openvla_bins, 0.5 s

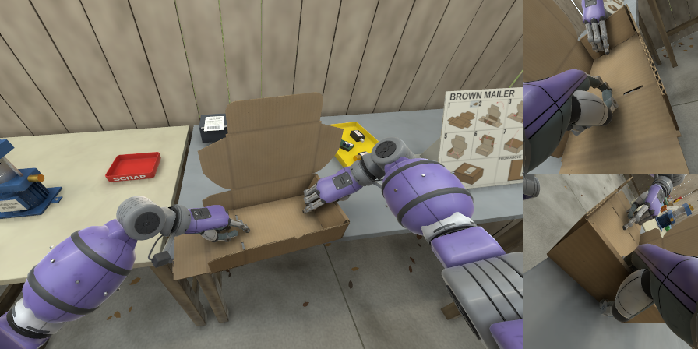R 175 86 609, -9 48 88, -96 18 -20, 38, tips 17 35 123, 21 101 125, 4 75 124, -13 79 122. L -98 168 553, 16 67 73, -84 47 -25, 0, tips 32 -78 95, 29 -109 121, 6 -41 64, -10 -37 58. Base. Head 19 42. Camera 1275, 0 -74 -67

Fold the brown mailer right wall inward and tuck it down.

128 128 128 128 128 128 38 128 128 128 128 114 130 128 123 129 129 119 128 128 128 128 128 128 128 0 128 128 128 128 128 128 128 128 128 128 128 128 128 128 128 128 128
